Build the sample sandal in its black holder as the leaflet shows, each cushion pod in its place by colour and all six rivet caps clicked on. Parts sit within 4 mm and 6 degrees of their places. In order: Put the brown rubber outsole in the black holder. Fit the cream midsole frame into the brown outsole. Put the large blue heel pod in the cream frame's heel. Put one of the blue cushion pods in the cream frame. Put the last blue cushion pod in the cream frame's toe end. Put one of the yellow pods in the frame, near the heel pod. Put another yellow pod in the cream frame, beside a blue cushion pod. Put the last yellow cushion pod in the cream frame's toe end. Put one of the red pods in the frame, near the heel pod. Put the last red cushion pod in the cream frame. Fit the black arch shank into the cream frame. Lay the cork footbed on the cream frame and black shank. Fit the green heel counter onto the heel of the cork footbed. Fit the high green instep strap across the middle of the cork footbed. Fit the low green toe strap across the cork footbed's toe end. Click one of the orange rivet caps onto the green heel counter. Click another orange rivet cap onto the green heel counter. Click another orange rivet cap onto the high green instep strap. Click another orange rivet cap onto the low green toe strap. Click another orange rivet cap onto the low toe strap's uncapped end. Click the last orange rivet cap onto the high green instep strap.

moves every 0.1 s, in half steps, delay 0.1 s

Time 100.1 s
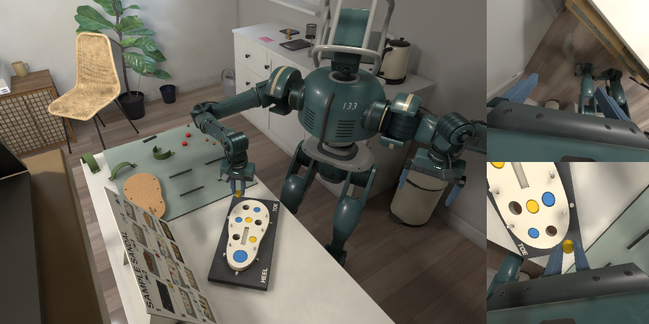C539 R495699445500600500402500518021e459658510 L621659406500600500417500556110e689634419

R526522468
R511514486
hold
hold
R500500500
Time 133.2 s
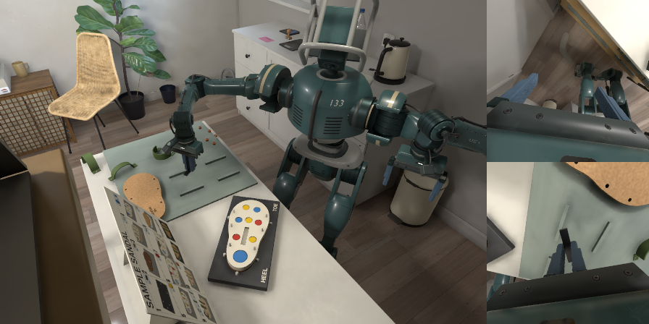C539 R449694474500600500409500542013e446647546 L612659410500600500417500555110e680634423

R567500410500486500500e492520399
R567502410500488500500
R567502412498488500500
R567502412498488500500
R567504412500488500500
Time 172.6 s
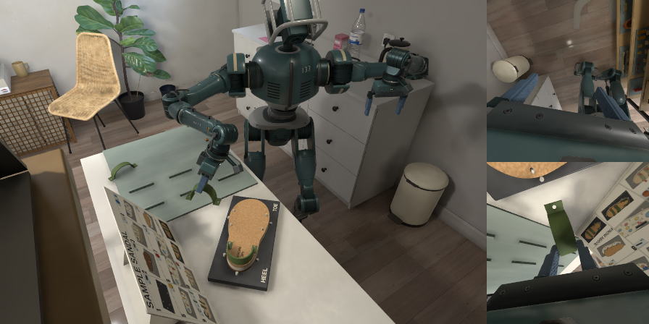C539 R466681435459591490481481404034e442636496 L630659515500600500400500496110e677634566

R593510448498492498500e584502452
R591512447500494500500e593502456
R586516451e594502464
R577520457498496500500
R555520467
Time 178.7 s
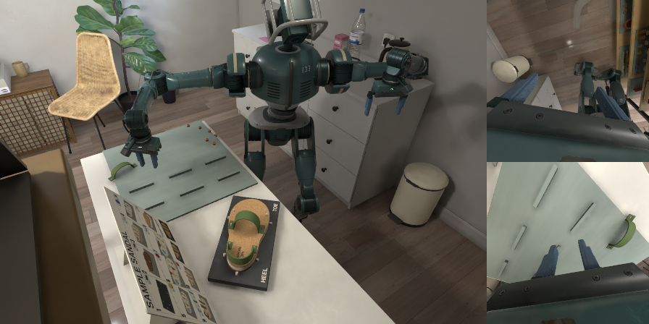C539 R403689480498600510403495524040e408637550 L630659515500600500400500496110e677634566

R449512534494530499500
R447512533494530499500
R445514533494528499500
R441516534494528501500
R434518541494528501500
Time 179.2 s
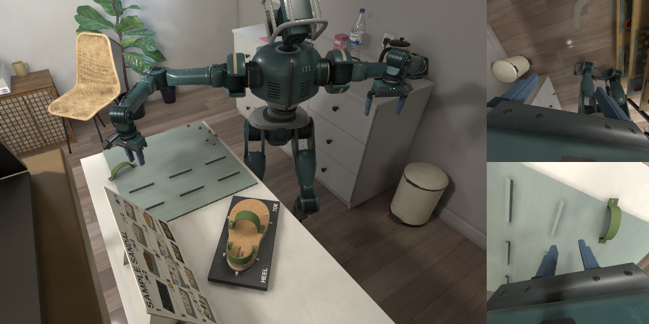C539 R390692488501600505412498548040e407636560 L630659515500600500400500496110e677634566

R426522548494528501500
R424528547496522501500e498502522
R429532542498514502500e498506512
R448532531498508502500
R468528521
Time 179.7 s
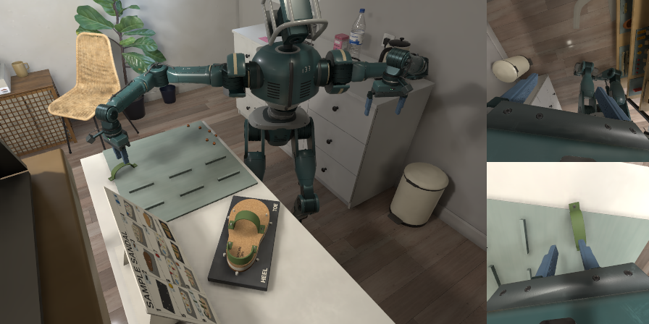C539 R370699500500600500424500565040e407636565 L630659515500600500400500496110e677634566

R486516510
R498504502500500500500
hold
R500500500
R500504500
R500516498
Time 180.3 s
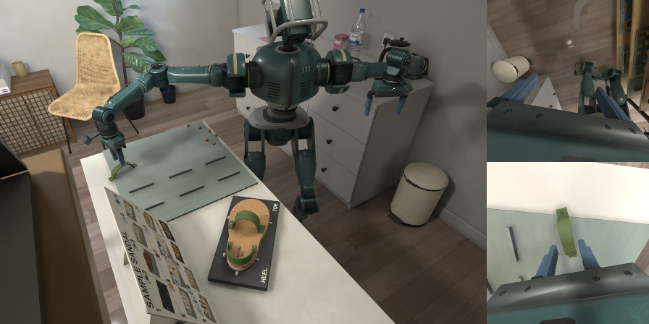C539 R367703502500600500424500565040e407636565 L630659515500600500400500496110e677634566

R500528498
R498530500
R500522500
R500512500
R500504500
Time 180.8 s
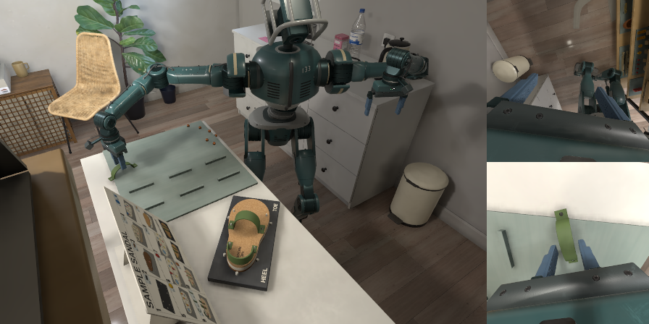C539 R367709502500600500424500565040e407636563 L630659515500600500400500496110e677634566

hold
R500500500500498500483
hold
R500500500500500500500
hold
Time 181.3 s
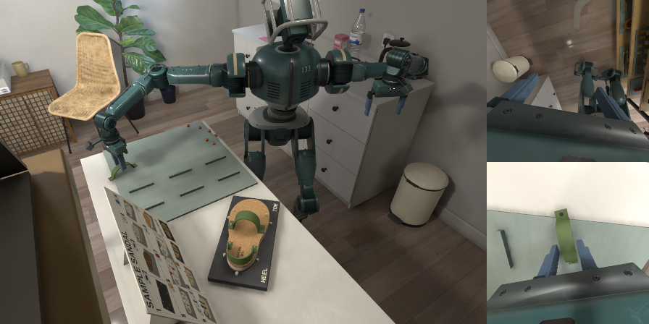C539 R367709502500600500424500565026e407636563 L630659515500600500400500496110e677634566

hold
hold
R500490500
R502480498
R516470493
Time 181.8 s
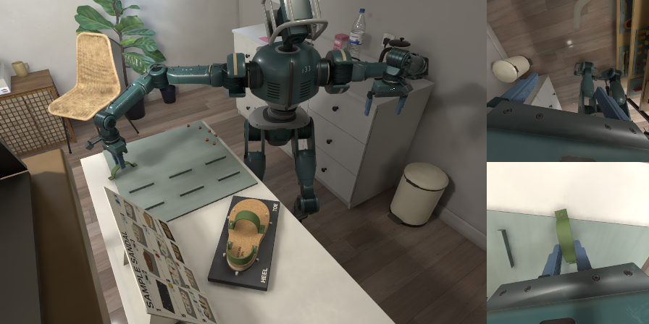C539 R368707502500600500424500565025e407636563 L630659515500600500400500496110e677634566

R533468484500496500500
R556468470500490500500
R577470459500484500500
R583474456500476500500
R583478456500468500500
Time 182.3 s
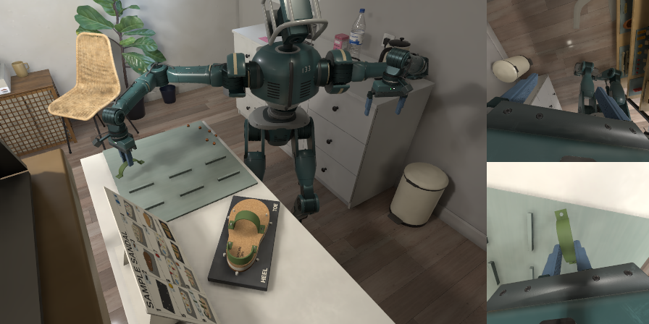C539 R384698493500600500416500555025e407635564 L630659515500600500400500496110e677634566

R578482459500464500500
R572486464500464498500
R567488465500464498500
R565488465500464500500
R565488465500464500500
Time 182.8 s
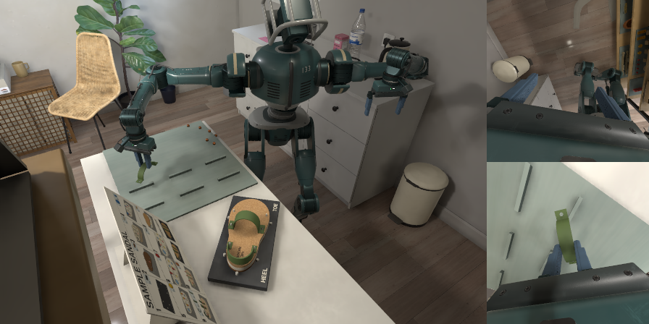C539 R404694483500600500403500523025e407636558 L630659515500600500400500496110e677634566

R567490465500464498500
R567492465500464498500
R565492465500464500500
R565492465500464500500
R567492465500464500500
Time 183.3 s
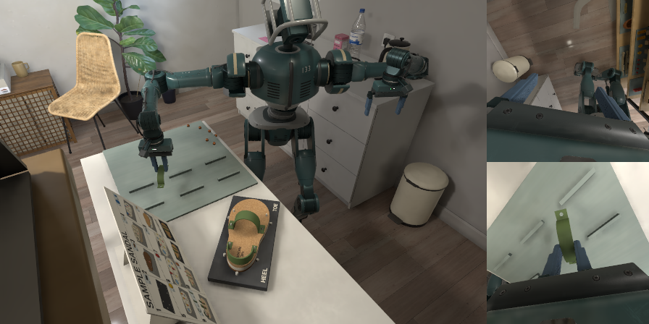C539 R422692473500600500401500489025e408637547 L630659515500600500400500496110e677634566

R567492465500464500500e509500453
R565492467500464500500e511496449
R565494465500464500500e513500450
R567494465500464500500e518504446
R567494465500464500500e520500447
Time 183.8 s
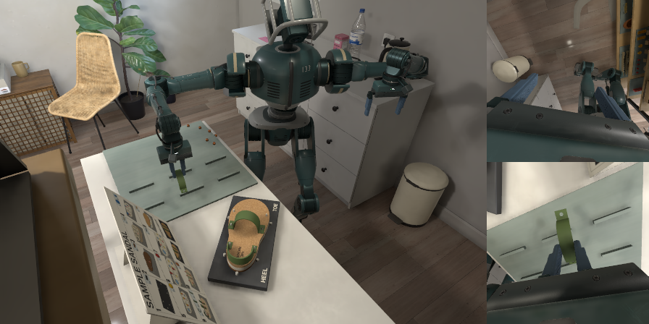C539 R441690464500600500411500455025e412638533 L630659515500600500400500496110e677634566

R567494465500464500500
R565496465500464498500
R565496465498464498500
R567496465498464500500
R567496465500464500500
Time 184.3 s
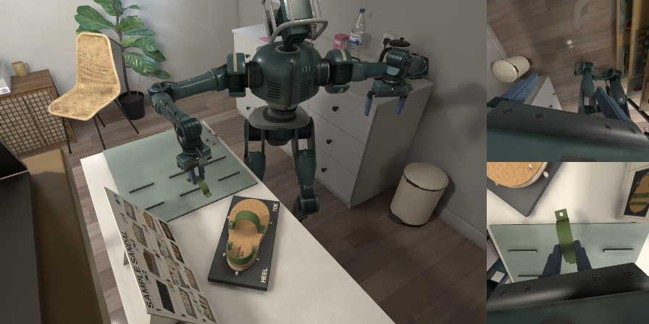C539 R459689454500600500432500427025e420638518 L630659515500600500400500496110e677634566

R567498465500464500500
R567498465500464500500e539496450
R567498465500464500500e543494451
R570500464498464500500e550496448
R578504459498466500500
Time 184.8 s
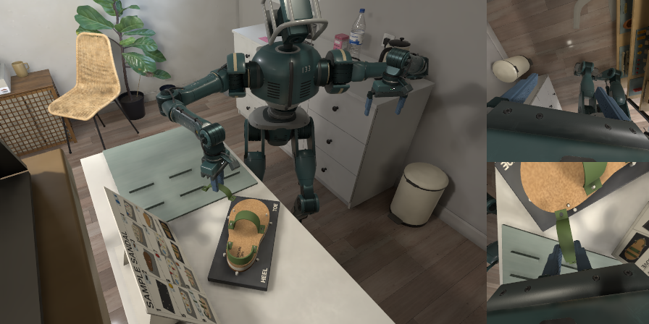C539 R478688445500600501461501408025e432637504 L630659515500600500400500496110e677634566

R585504454498468500500
R587508455500474500500
R578514459500484500500
R558520472500492500500
R534522482
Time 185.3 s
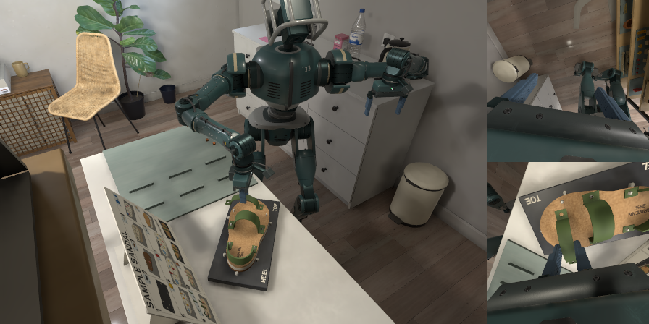C539 R500692434500600501481501402025e451639491 L630659515500600500400500496110e677634566

R516514491
R505504497498500500500
R500500500
hold
hold
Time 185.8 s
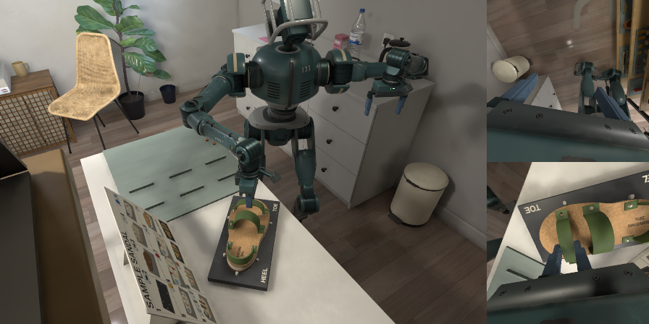C539 R501693433500600500481500402025e453640490 L630659515500600500400500496110e677634566

R500504500
R500508500
R498510500502498498500
R500510500
R500510500500500500500
R500508500
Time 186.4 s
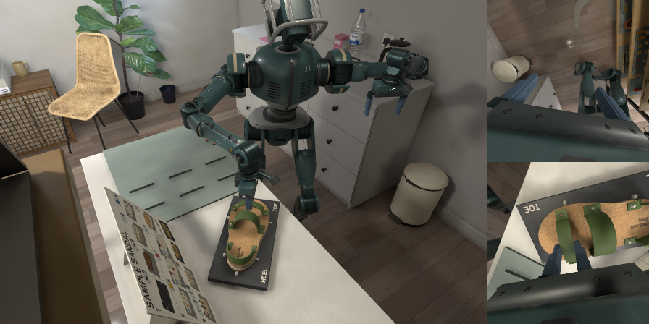C539 R501696433501600501481501402025e453641490 L630659515500600500400500496110e677634566

R500508500
R500510500
R500510500
R500510500
hold
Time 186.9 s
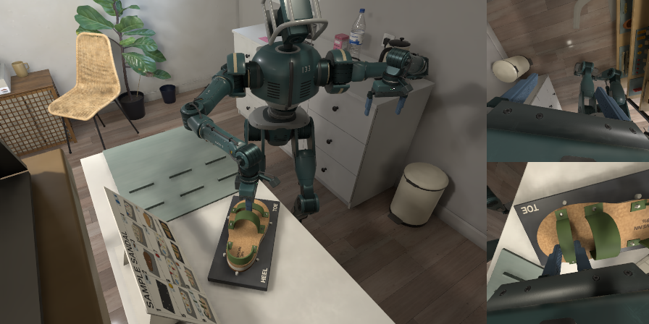C539 R501698433501600501481501402025e453643490 L630659515500600500400500496110e677634566

R500502500500500500509
hold
hold
hold
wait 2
R500484500
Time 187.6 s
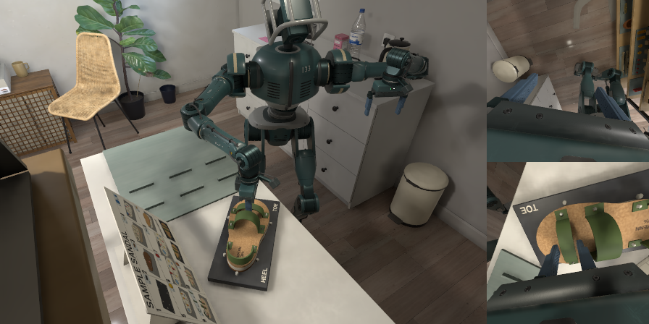C539 R501699433501600501481501402034e453643490 L630659515500600500400500496110e677634566

R498468502e493478503
R486464512
R469470525500502500500
R448478541500506500500
R433484555500508500500
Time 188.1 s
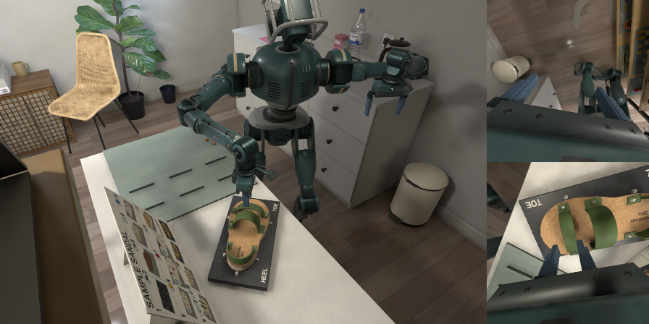C539 R497691437501600501480501402034e445639494 L630659515500600500400500496110e677634566

R424492563500512500500
R421500565502516500492
R421504565502520500500
R421506565502520500500
R419506567502520500500
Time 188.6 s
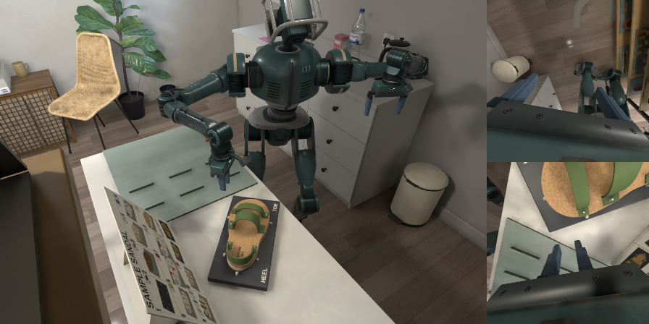C539 R475690454501600500466500406026e424639513 L630659515500600500400500496110e677634566

R419508565502520500500
R421510565500520500500
R421512565500520500500
R421514565500522500500
R421514565502520500500
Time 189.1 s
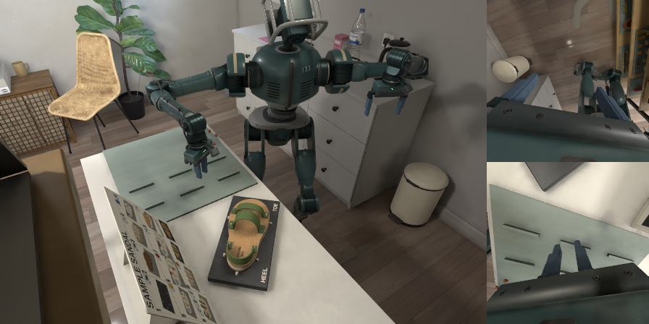C539 R451693474501600500447500416026e411639538 L630659515500600500400500496110e677634566

R422516563502520500500
R422518563500520500500
R424518563500520500500
R424520563502520500500e497490585
R424524563502518502500e502494582
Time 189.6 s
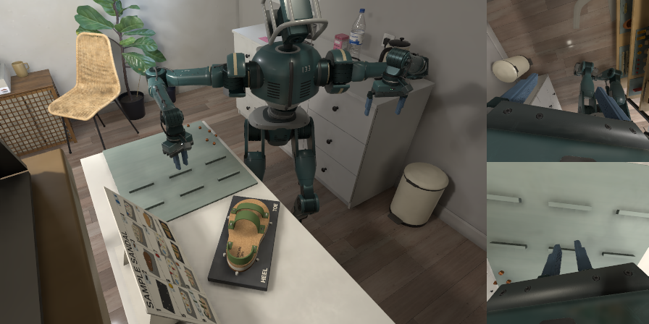C539 R429698491501600500431501427026e407635563 L630659515500600500400500496110e677634566

R424526561500516502500e506492578
R429530556500512500500e509490565
R438534550500508500500e509490550
R457534535e506494532
R476528520500502500500
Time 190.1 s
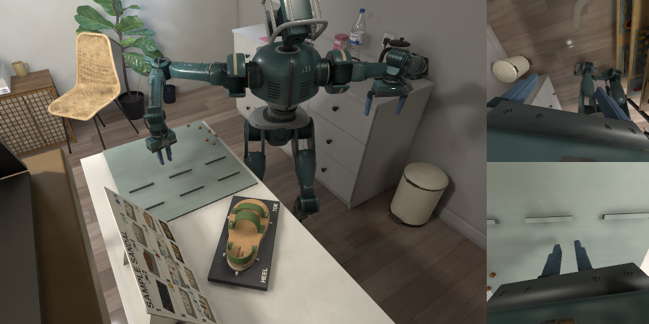C539 R412706505500600500425500434026e409633578 L630659515500600500400500496110e677634566

R488516508
R497506504
hold
hold
hold
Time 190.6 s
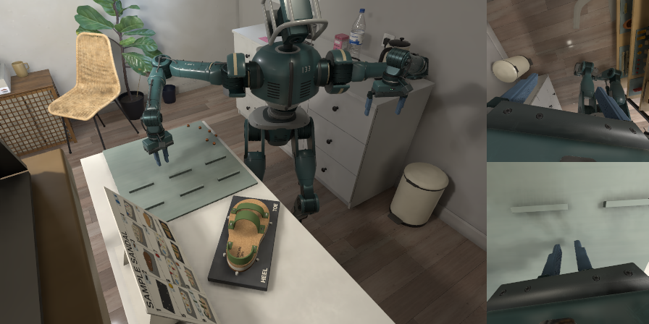C539 R411709507500600500424500435026e409633579 L630659515500600500400500496110e677634566

hold
hold
R500500498
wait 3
B501501499
B502504495
B504507490
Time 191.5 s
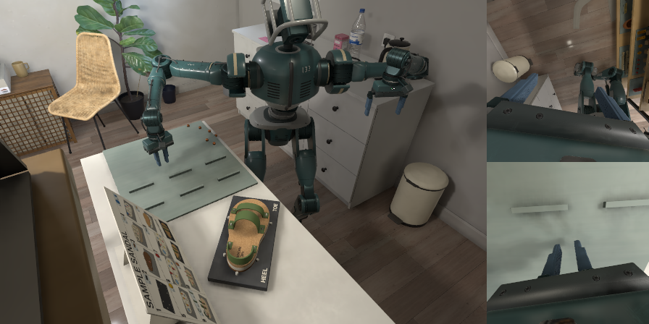C539 R411709507500600500423500436026e410633579 L630659514500600500400500497110e677634565

B507510484
B509514479
B511518475
B513520470
B516523465
